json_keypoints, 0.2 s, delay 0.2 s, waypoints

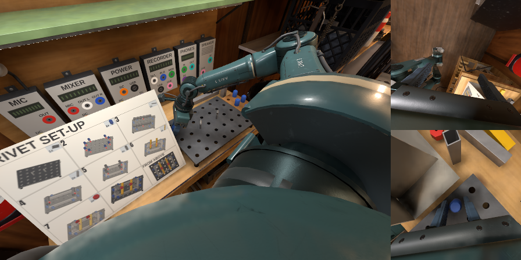R 435 -328 66, 22 27 -94, 77 -64 0, 37. L 272 309 213, 1 -1 -100, 100 -7 1, 110. Base. Head -49 48. Camera 81 -59 548, 44 -50 -74, -75 -66 0
{"right": {"points": [408.9, -359.4, 178.9, 413.2, -309.4, 66.2, 457.1, -345.8, 66.2]}, "left": {"points": [271.1, 309.9, 332.9, 337.2, 304.6, 213.6, 207.6, 313.7, 212.1]}, "base": [0.0, 0.0, 0.000], "head": [-0.850, 0.840]}

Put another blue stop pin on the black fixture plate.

{"right": {"points": [406.0, -362.0, 187.9, 410.2, -312.0, 75.3, 454.1, -348.4, 75.2]}, "left": {"points": [271.6, 309.2, 332.8, 337.4, 304.2, 213.3, 207.8, 314.0, 212.2]}, "base": [-0.2, 0.0, 0.000]}
